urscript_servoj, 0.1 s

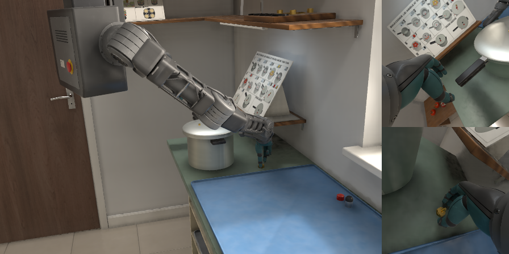R joints 44 19 -62 48 67 -34 -25, 637 -137 26, -1 0 -100, 77 64 0, 44, tips 15 18 124, 24 76 126, 6 76 125, -10 40 66. L joints 46 66 -59 99 72 -46 0, 565 324 245, 1 0 -100, -87 49 -1, 60, tips 15 -9 124, 21 -84 125, 4 -84 125, -12 -85 122. Torso joints 564. Base. Camera -391 -1279 687, 49 82 -31, 85 -53 -6
servoj([0.7624, 0.3359, -1.0747, 0.8362, 1.1695, -0.5858, -0.4355]) # right
rq_move(139) # right
set_thumb([0.015, 0.018, 0.124]) # right
set_index([0.024, 0.076, 0.126]) # right
set_middle([0.006, 0.076, 0.125]) # right
set_ring([-0.010, 0.040, 0.066]) # right
servoj([0.8035, 1.1536, -1.0244, 1.7339, 1.2524, -0.7976, -0.0001]) # left
rq_move(95) # left
set_thumb([0.015, -0.009, 0.124]) # left
set_index([0.021, -0.084, 0.125]) # left
set_middle([0.004, -0.084, 0.125]) # left
set_ring([-0.012, -0.085, 0.122]) # left
set_torso([0.564])
set_base([0.000, 0.000, 0.0000])

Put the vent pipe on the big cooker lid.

servoj([0.7586, 0.3068, -1.0662, 0.7773, 1.1970, -0.5659, -0.4905]) # right
rq_move(160) # right
set_thumb([0.015, 0.022, 0.124]) # right
set_index([0.024, 0.071, 0.126]) # right
set_middle([0.006, 0.073, 0.125]) # right
rq_move(96) # left
set_index([0.021, -0.085, 0.125]) # left
set_ring([-0.012, -0.085, 0.121]) # left
